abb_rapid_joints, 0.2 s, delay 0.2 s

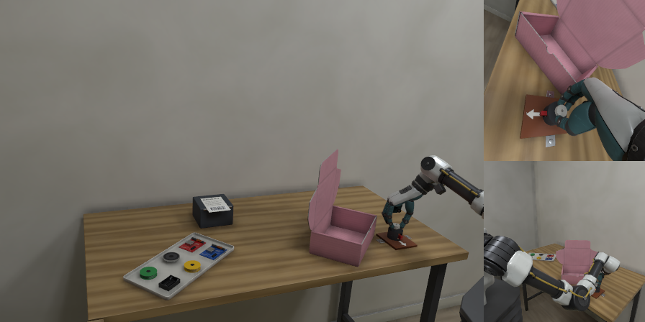R joints 32 36 75 59 -82 -47, 541 -423 858, -1 -1 -100, 77 64 -1, 17, tips 15 31 124, 24 63 126, 6 62 125, -10 40 61, -21 39 55. Torso joints 342. Base. Camera -50 903 1510, 68 -66 -32, -69 -72 4
MoveAbsJ [32.3,36.1,74.8,59.1,-82.4,-46.8], vmax, fine, tool0;
g_MoveTo 16.6;
Set_thumb [15.2,31.2,124.1];
Set_index [23.9,63.3,125.5];
Set_middle [5.7,62.2,125.3];
Set_ring [-9.9,39.8,60.6];
Set_little [-21.0,39.2,54.8];
Set_torso [342.2];
Set_base [0.0,0.0,0.0];

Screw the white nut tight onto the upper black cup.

MoveAbsJ [21.4,29.8,91.0,25.1,-73.4,7.5], vmax, fine, tool0;
g_MoveTo 2.4;
Set_thumb [16.2,37.5,122.1];
Set_index [22.9,59.8,124.3];
Set_middle [5.7,57.6,123.4];
Set_ring [-9.9,40.4,58.0];
Set_little [-21.2,40.3,52.1];
Set_base [0.0,-0.1,0.0];
